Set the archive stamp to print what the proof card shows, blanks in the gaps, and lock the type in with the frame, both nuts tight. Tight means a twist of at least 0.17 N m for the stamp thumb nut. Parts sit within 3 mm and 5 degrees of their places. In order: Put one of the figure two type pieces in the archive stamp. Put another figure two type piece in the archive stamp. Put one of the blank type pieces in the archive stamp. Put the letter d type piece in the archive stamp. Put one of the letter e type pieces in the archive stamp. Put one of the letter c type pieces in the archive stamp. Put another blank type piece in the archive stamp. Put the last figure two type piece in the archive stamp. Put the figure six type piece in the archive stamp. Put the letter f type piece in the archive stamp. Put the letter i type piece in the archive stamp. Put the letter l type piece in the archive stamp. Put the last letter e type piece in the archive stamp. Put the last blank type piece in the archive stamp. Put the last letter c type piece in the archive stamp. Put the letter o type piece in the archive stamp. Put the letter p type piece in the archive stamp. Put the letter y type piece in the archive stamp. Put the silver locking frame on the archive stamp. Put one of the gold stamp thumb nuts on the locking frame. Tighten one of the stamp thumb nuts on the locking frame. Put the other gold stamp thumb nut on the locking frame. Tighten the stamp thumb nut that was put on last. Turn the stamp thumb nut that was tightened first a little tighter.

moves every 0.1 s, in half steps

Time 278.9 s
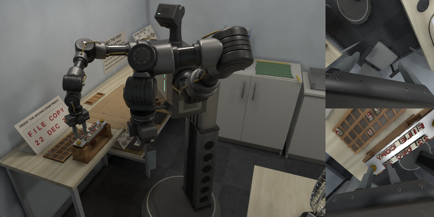C533 R391713525500600500567501575039e398618580 L487639399500600500533500406110e547565417

R518500548501398498500
R519500544500400500500
R517498544500400500500
R517500546500400500500
R517500544500400500500e500472525
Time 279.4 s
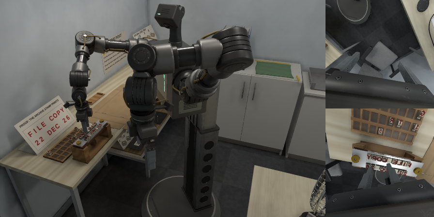C533 R396713536500600500485500599039e397611589 L487639399500600500533500406110e547565417

R515500543500400500500
R516500541500400500500
R518500542500400500500
R518500542500400500500e496496537
R517500544500400500500e496498537
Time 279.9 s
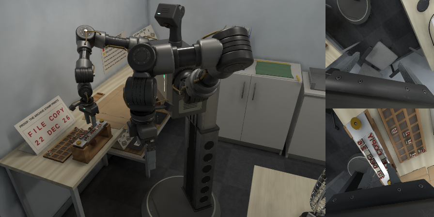C533 R400713547500600500415500553039e397606596 L487640399500600500533500406110e547565417

R517500546500400500500e495506540
R517498546500400500500e496506545
R518500546500400500500
R519502551500398500500e500500544
R520504553502400501500e496514549
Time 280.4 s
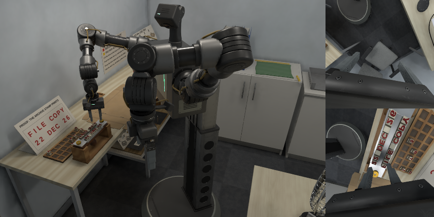C533 R404713558500600499405499470039e396607607 L487639399500600500533500406110e547565417

R521518551503410499500e493530546
R517532546501424498500e492548548
R511542529500452500500e492550529
R504538512500480500500e494542511
R500524500
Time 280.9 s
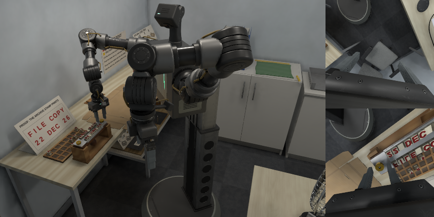C533 R408720567500600500434500425039e395617616 L487639399500600500533500406110e547565417

hold
hold
hold
R501500503
hold
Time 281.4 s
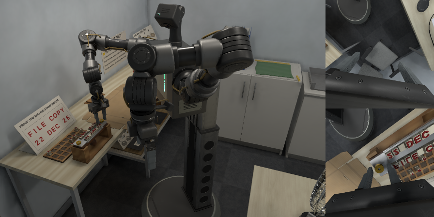C533 R408722567500600500433500425039e394618615 L487639399500600500533500406110e547565417

hold
R502500501500504500500
R504500501500508500473
hold
hold
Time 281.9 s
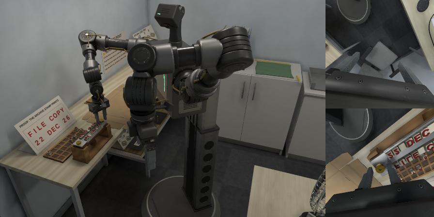C533 R408722567500600500431500428039e394618616 L487639399500600500533500406110e547565417

hold
hold
hold
R501500503500506500500
R501500503500542500500
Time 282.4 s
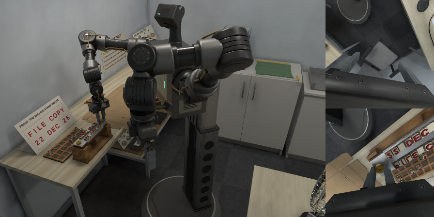C533 R408722567500600500430500429022e394618616 L487639399500600500533500406110e547565417

R501500503500580500500
R501500503500580500500
R501500503500560500500
R502500501500492500500
R502500501500474500500
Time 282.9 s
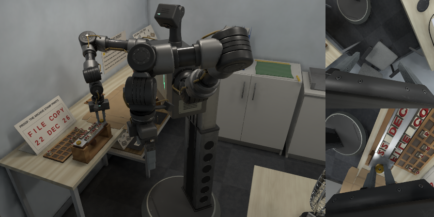C533 R408722567500600500407500464022e394620617 L487639399500600500533500406110e547565417

hold
hold
hold
R502500501500526500500
R502500501500550500500
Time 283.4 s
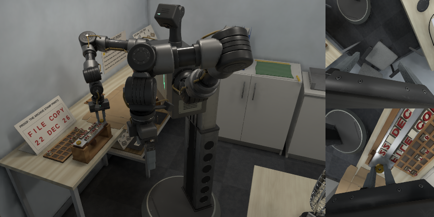C533 R408722567500600500406500467022e394620617 L487639399500600500533500406110e547565417

R501500503500544500500
hold
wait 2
R502500501501502498515
R502496501501502498538
R502482501
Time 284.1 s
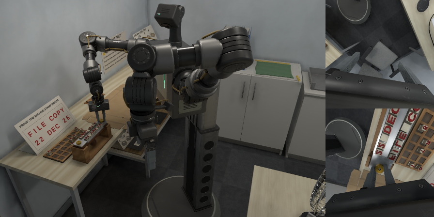C533 R408722567500600500402500479028e394620617 L487639399500600500533500406110e547565417

R499464502e505466504
R496442501
R491424503
R479420508
R470426513
